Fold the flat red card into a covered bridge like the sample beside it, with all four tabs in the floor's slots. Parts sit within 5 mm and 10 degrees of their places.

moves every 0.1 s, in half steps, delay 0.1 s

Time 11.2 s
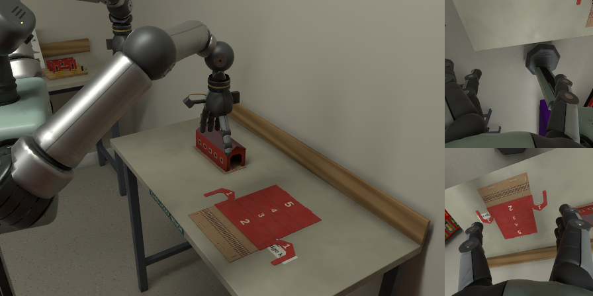C529 R498639513500600500465500594126t500425645i523577646m500574647r477577646e466558443 L423622586499600499534500406126t500576645i523397629m500426647r477397629e348542566

Ri500514491r500514491
Ri500513490r500513490
Ri500506495r500506495
Ri500509492r500509492
hold
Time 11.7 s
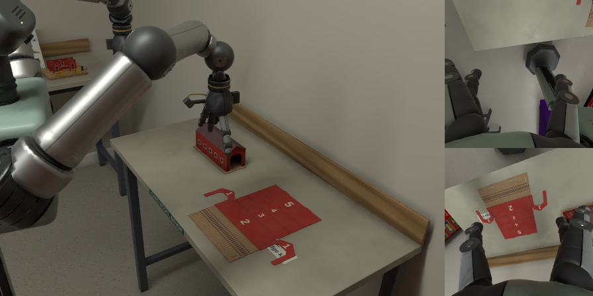C529 R498639513500600500465500594126t500424645i523596635m500574647r477596635e466558443 L423622586499600499534500406126t500576645i523398629m500426647r477398629e348542566

Ri500504496r500504496
Ri500503497r500503497 L496498499500498498500
Ri500503497r500503497 L493500503498496498500
Ri500503498r500503498 L488502506498494498500
L486502509499492496500
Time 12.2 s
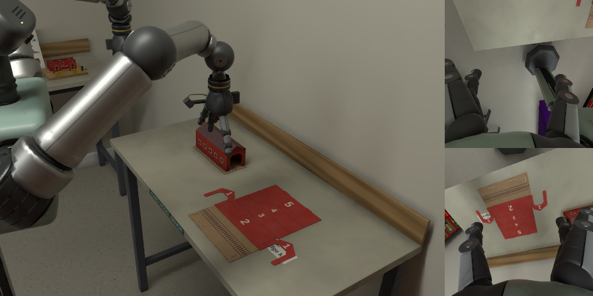C529 R498639513500600500465500594126t500424645i523600632m500574647r477600632e466558443 L422622587500600499536499407126t500576645i523398629m500426647r477398629e347543566

Ri500503497r500503497 L485504511497490493500
L483508513497490493500
Ri500501499r500501499 L480510514497488493500
L478514514496484491500
L478518514494484488500
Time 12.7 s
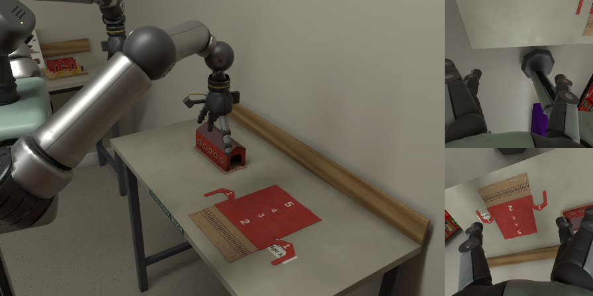C529 R498639513500600500465500594126t500424645i523603629m500574647r477603629e466558443 L418624590506600497544495410126t500576645i523398629m500426647r477398629e340548569

L478522514492484490500
L481526512490484490500
L484532509490482490500
L487536503490482490500
L494538501488484489500e469560528
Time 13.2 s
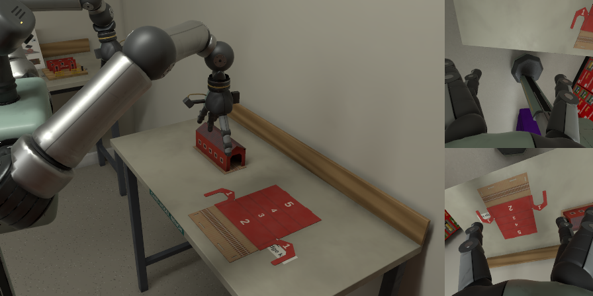C529 R498639513500600500465500594126t500424645i523603629m500574647r477603629e466558443 L414632594517598490556482419126t500576645i523398629m500426647r477398629e329559575

L499542496486486489500e474568531
L506546491488488489500e480570532
L514548483486488491500e488574534
L522548476486490491500e498574534
L529548470486492491500e507576534
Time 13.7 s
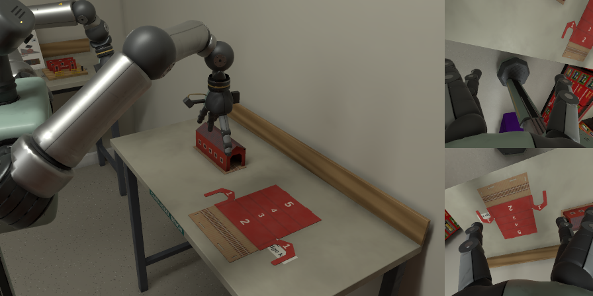C529 R498639513500600500465500594126t500424645i523603629m500574647r477603629e466558443 L415644593529594481564467431126t500576645i523398629m500426647r477398629e322578583

L539544464487496493500e516576538
L545540457487498493500e528574537
L550536452489500493500e535568535
L553530446491502496500e541560536
L554524443493504496500e554554533
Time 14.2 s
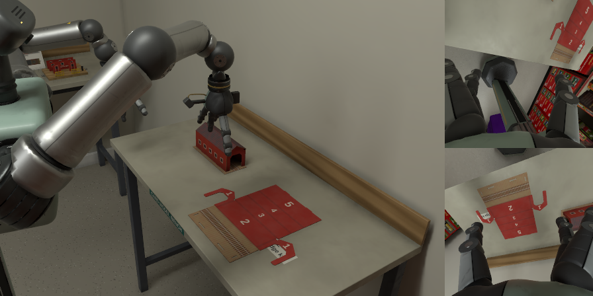C529 R498639513500600500465500594126t500424645i523603629m500574647r477603629e466558443 L426656583536589471564454438126t500576645i523398629m500426647r477398629e327598592

L555518439497506497500e561542530
L558514435498508498500e569534530
L556510435500508498500
L551506436505510497500
Re499500506 L547502439509510498500e574504517
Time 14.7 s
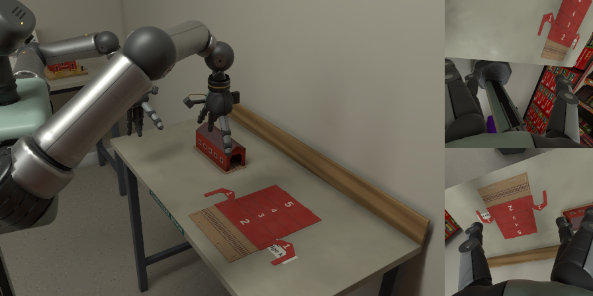C529 R498639513500600500465500594126t500424645i523603629m500574647r477603629e466558443 L442661567536587466559450436126t500576645i523398629m500426647r477398629e343609600

L543496444511508498500e573488512
L543492444515508497500e580478510
L541492446519510498500e582468508
L532492458518508500500e571464504
L524492468519506498500e561458495
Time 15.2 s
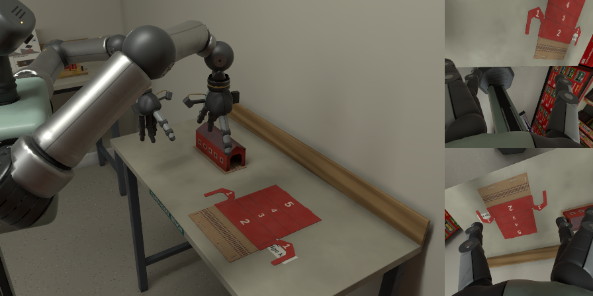C529 R498639513500600500465500594126t500424645i523603629m500574647r477603629e466558443 L453661553534590472552457426126t500576645i523398629m500426647r477398629e363606604

L520490476521504499500e555454494
L516488483523502497500e552450489
L515486489523502497500e544446487
L513486495523500497500e536442486
L510486500524500495500e531444480
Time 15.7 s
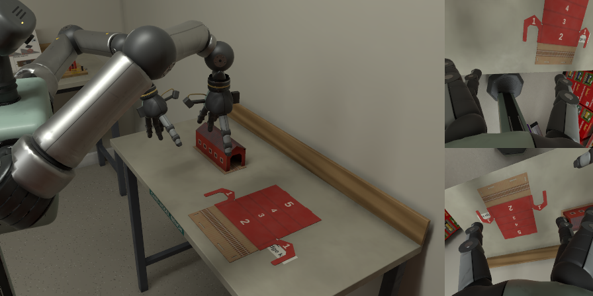C529 R498639513500600500465500594126t500424645i523603629m500574647r477603629e466558443 L459659548535593489549472417126t500576645i523398629m500426647r477398629e377592601

L509484506522500495500e523450481
L508482510521498497500e523448479
L506482512519496496500e519452478
L503482513520496494500e513456478
L501482513517496496500e511462480
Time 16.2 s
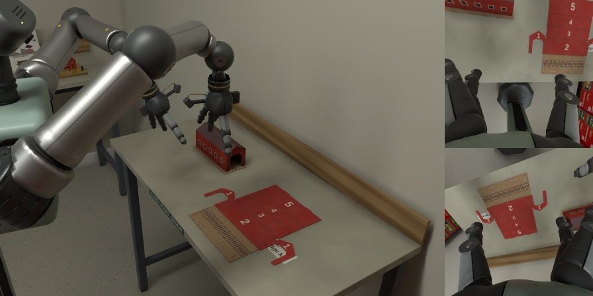C529 R498639513500600500465500594126t500424645i523603629m500574647r477603629e466558443 L462655551539592509549487414126t500576645i523398629m500426647r477398629e384578596

L501482515515498495500e509466479
L501484513513498497500e506468483
L502486511511496496500e505474485
L500486510511496496500e505480487
L498488508509498498500e502484490
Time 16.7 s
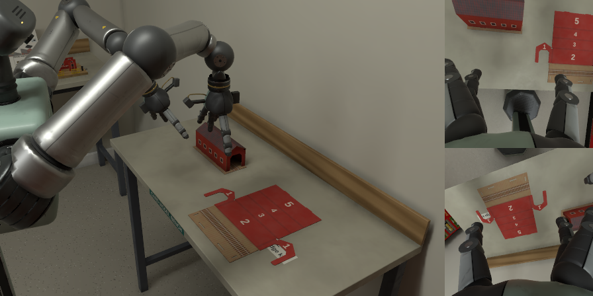C529 R498639513500600500465500594126t500424645i523603629m500574647r477603629e466558443 L463651556542588522552497414126t500576645i523398629m500426647r477398629e385569591

L499492504e501490494
L500496500502500498500
L498498498
hold
hold
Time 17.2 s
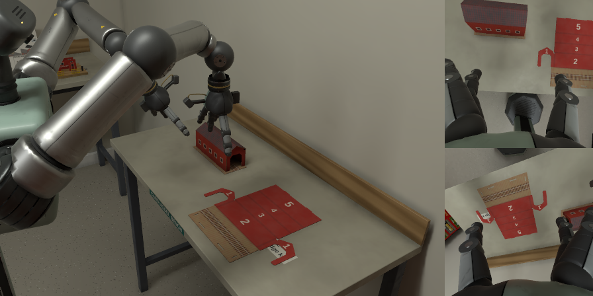C529 R498639513500600500465500594126t500424645i523603629m500574647r477603629e466558443 L463650558543587526552500415126t500576645i523398629m500426647r477398629e385566589

hold
hold
L497496495
L497496493
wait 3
R502502492500494500500t500504500m500496500 L501500496500500502500t500496500m500504500
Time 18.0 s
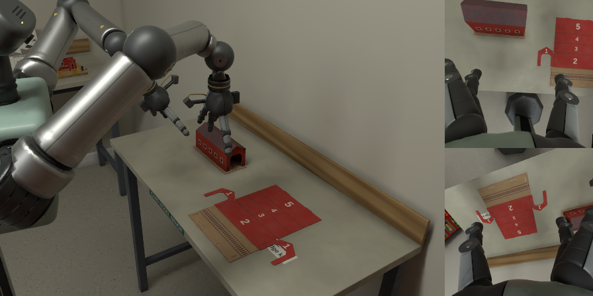C529 R498639513500600500465500594126t500424645i523603629m500574647r477603629e466558443 L463649557543587526552500415126t500576645i523398629m500426647r477398629e385566589

R507504485500484500500t500507500m500493500 L505504495t500493500m500508500
R518510475500468500500t500510500m500490500 L514508491497500503500t500490500m500510500
R528516465500454500500t500511500m500490500 L523514487496500507500t500489500m500510500
R539522454502438500500t500509500m500489500 L533520483496500509500t500491500m500510500
R547528445502424500500t500508500m500489500 L541526481494500509500t500492500m500511500
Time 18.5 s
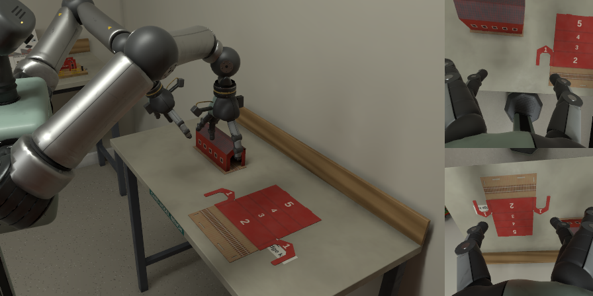C529 R503642508500600499441500581109t500436646i523603629m500562647r477603629e468558440 L467652556539589524552500415109t500564645i523398629m500438647r477398629e389566588

R550532442500418500500t500506499m500489499 L542530479493500511500t500494500m500511500
R548532443500416500500t500506499m500489499e524516475 L539530482493500511500t500494500m500511500
R547534445500416500500t500506499m500489498e538532470 L537532484493500511500t500494499m500511498
R547538445500416500500t500507500m500489494e542540469 L537534484493500511500t500493499m500511494
R545540445500416500500t500508500m500489490e541544472 L537536484493500511500t500492499m500511490
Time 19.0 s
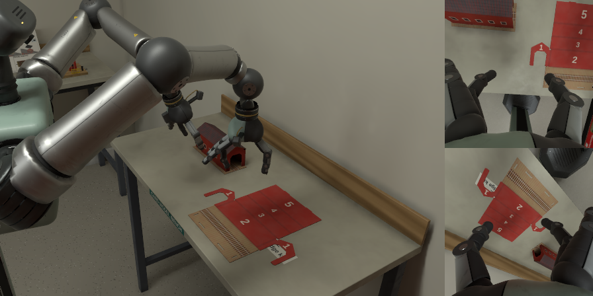C529 R517651494499600500401499516083t500445645i523603629m500545645r477603629e474560431 L478661551529594519553501415084t500555646i523398629m500454646r477398629e404567583

R545542445500416500500t500509500m500489487e536544475 L535538483493500511500t500492500m500511487
R545544447500416500500t500510497m500490490e531540480 L530540484493500511500t500491497m500511489
R543546448500416500500t500510494m500490494e528540484 L530540486493500511500t500491494m500510493
R540550452500416500500t500509491m500490497e526542485 L527542488493500511500t500490491m500510497
R537554453498416500500t500509488m500492499e525546489 L525544487493500511500t500491488m500506499
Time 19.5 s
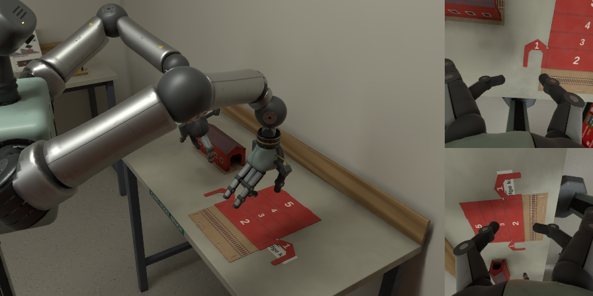C529 R530663480499600500419499442054t500457642i523603629m500529632r477603629e483570422 L487673548518597513553501415054t500543642i523398629m500471631r477398629e417573578

R536558457498416500500t500509488e523548491 L523546489494500509500t500490488m500505499
R534560460500416500500t500510492e525554491 L518548492493500511500t500490492m500503500
R528564465500416500500t500508496e523556491 L516548493493500511500t500492496
R526568467500414500500t500507499e520556494 L514550493493500511500t500493499
R520572474500416500500t500506501e516556500 L512550494495500511500t500494500
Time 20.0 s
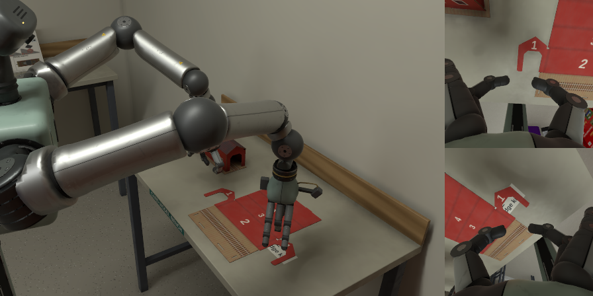C529 R540680469499600499484498401034t500471628i523603629m500522631r477603629e490583418 L493686545508599507552502415034t500529628i523398629m500478631r477398629e427581573

R515574479498418498500t500505500i500499501m500498499r500499501e516562502 L507550497494500509500t500494500m500502499
R507564487498430498500t500507499i500496503m500493497r500496503e513556499 L505542497494500507500t500493499i500502502m500507497r500502502
R502550492500444500500t500501500i500500501m500500499r500500501e508546508 L500534500496500507500t500499500i500500499m500499500r500500499
R499532496500462500500t500501499i500500501m500497499r500500501 L498522500t500499499i500501500m500503499r500501500
R496518499500478500500t500499501i500502498m500504502r500502498 L498512500498498502500t500501501i500498498m500496502r500498498
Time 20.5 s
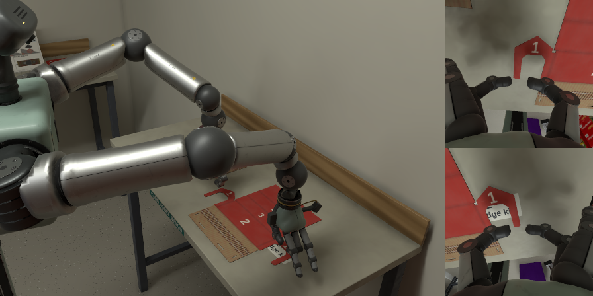C529 R544698465500600498547498412024t500477629i523601631m500519629r477601631e493596417 L495698544499600502552502415024t500523628i523399631m500481629r477399631e434589569

R496506501500490498500t500499500i500501499r500501499 Lm500498501
Rm500503501 L496500499500500500500i500496496r500496496
R498498498500500500500i500504497r500504497 L498498500i500496496r500496496
Ri500504496r500504496
L498498500i500498498r500498498
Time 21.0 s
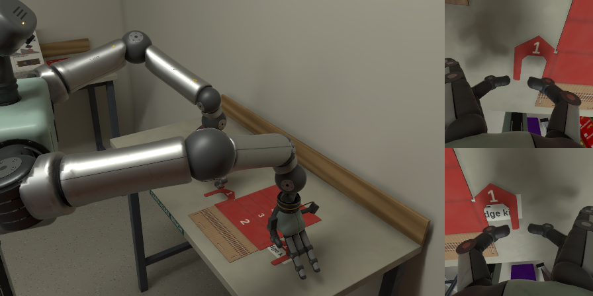C529 R544699466501600498553498415028t500476629i523601631m500522630r477601631e493597417 L495699544499600502553502415027t500523629i523400632m500479631r477400632e434590569

Ri500501499r500501499
hold
R494496499 L498498502
R494496499 Li500497498r500497498
R494496499 L498498502
R496498499 Li500496496r500496496
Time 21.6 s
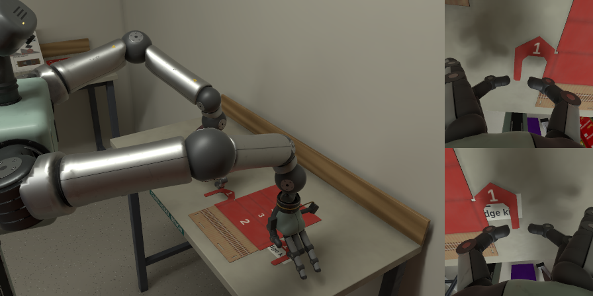C529 R543699466501600498553498415028t500476629i523603629m500522630r477603629e493597417 L495699545499600502553502415027t500523629i523402633m500478631r477402633e434590569

hold
hold
R492514506t500501500m500499500 L492518498t500499499i500499499m500502499r500499499
R491528512t500504499i500498502m500494498r500498502 L488540497t500496498i500502502m500506498r500502502
R494534509t500501500i500499500m500499500r500499500 L490544500t500499499i500499500m500502499r500499500e507544506
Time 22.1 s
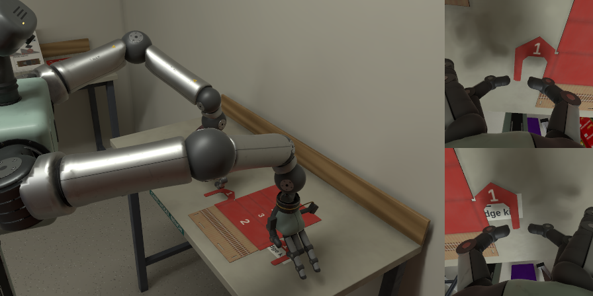C529 R543700466501600498553498415028t500476629i523603629m500522630r477603629e493598417 L494701545499600502553502415027t500523629i523398629m500479630r477398629e434591570

R497532503t500503499i500499501m500496498r500499501 L496536501t500496499i500503503m500505498r500503503e507542504
R496528499t500500501i500501499m500501501r500501499 L498526500t500500501i500499499m500498501r500499499
R497518497 L498518498
R497508497 L497510497i500497497r500497497
L496502499
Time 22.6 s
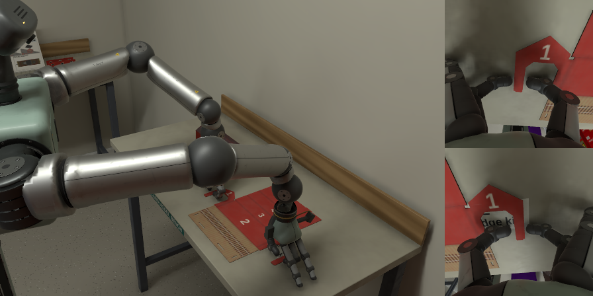C529 R542708468501600498553498415023t500479628i523602629m500519630r477602629e494603419 L493710545499600502553502415021t500521628i523400632m500481630r477400632e435599571

Lt500502501i500496497r500498498
Lr500496496
Rt500501501m500498500 Lt500499501i500498498m500501501r500497498
R500502498t500504500m500495500 L498502500t500496501m500504501
L500502500
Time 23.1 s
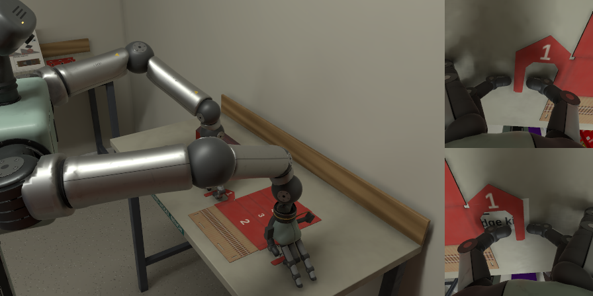C529 R542708468501600498553498415023t500479628i523603629m500520630r477603629e494603419 L493710545499600502553502415022t500521628i523397629m500481630r477399631e435599571

Rm500495500 Lt500496501m500505501
R498502500t500503501m500496500 Lt500497500m500505500
hold
Rt500503501 Lt500497500
R497502497t500503501m500501500 L496502499t500501500
